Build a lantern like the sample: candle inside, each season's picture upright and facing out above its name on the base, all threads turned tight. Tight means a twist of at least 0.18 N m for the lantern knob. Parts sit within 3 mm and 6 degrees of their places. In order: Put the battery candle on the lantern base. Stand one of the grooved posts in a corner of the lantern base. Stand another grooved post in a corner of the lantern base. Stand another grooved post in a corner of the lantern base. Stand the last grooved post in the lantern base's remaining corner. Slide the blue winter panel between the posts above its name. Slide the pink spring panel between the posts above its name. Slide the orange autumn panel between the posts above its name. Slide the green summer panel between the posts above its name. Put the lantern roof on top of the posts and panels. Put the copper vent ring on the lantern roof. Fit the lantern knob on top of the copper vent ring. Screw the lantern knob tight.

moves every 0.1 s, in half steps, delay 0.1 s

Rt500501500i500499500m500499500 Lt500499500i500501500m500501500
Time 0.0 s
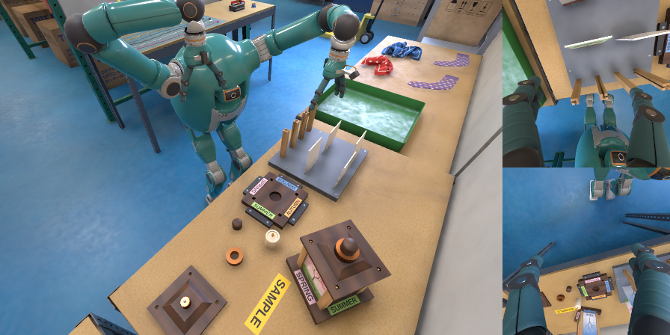C548 R461601431499600500579501561126t500425646i512574647m488574647e389558427 L570615442500600500421500439126t500575645i512426647m488426647e579571515

Rt500509500i500491500m500491500 Lt500491500i500509500m500509500
R500498500t500512500i500488500m500488500 L500498500t500488500i500512500m500512500
Rt500511500i500489500m500489500 Lt500489500i500511500m500511500
Rt500508499i500490499m500490499 Lt500492500i500511500m500511500
Rt500506500i500489500m500489500 Lt500493500i500511500m500511500
Rt500506500i500489500m500489500 Lt500494500i500511500m500511500
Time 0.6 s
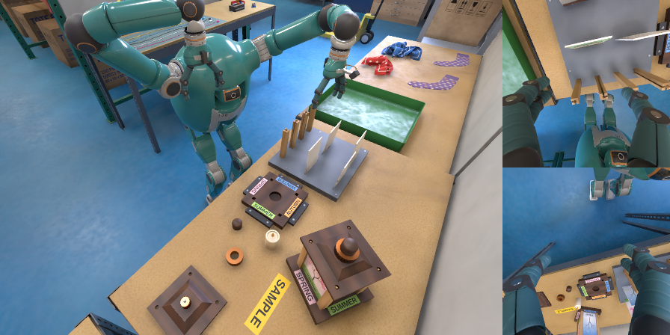C548 R461601431499600500579500561104t500439646i512559647m488559647e389558427 L570615442500600500421500439104t500562646i512440647m488440647e579570515

Rt500506500i500488500m500488500 Lt500494500i500511500m500511500
Rt500507500i500489500m500489500 Lt500494500i500511500m500511500
R499490502t500508500i500489500m500489500e496482517 L499490502t500493500i500511500m500511500e504504498
R499474502498500499500t500508500i500495500m500495500e491452542 L499472502498500499500t500492500i500511500m500511500e507502497
R498456503t500509500i500495500m500495500e489428560 L498452503t500491500i500512500m500512500e503490495
